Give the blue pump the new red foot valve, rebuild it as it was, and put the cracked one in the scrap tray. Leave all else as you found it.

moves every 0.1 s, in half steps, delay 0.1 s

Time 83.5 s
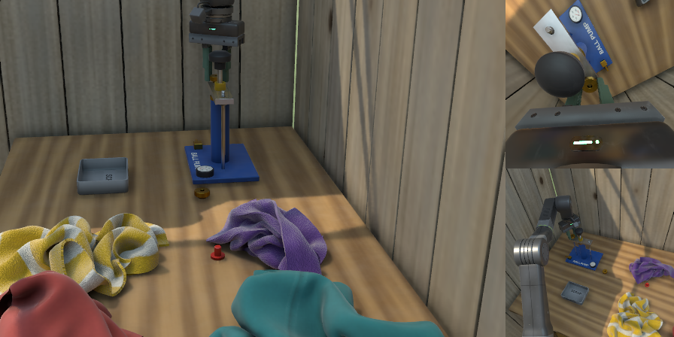C522 R484601630500600500401500513028e400527596

R499498498500390500500
R499498498500390500500
R498498497500394500500
R498498497500406500510
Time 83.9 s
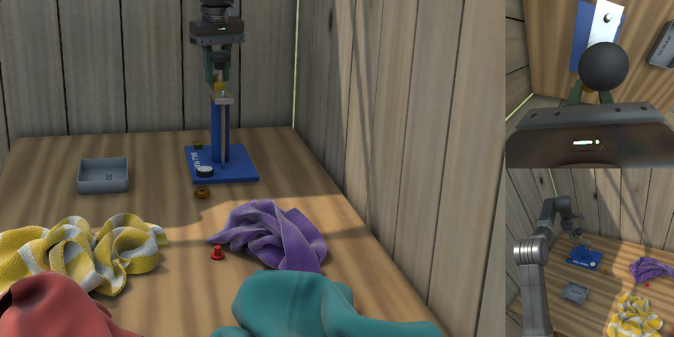C522 R484601630500600499417500444028e399527596

R498498497500438500506
hold
R498498497500534500500
R499498498500584500500
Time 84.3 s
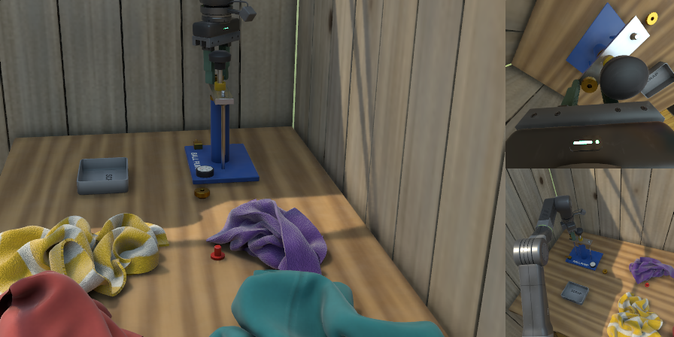C522 R484601630500600499440500420038e399527596

R499498498500606500500
R499498498502610499500
R498498497502612499500
R498498497500610500500
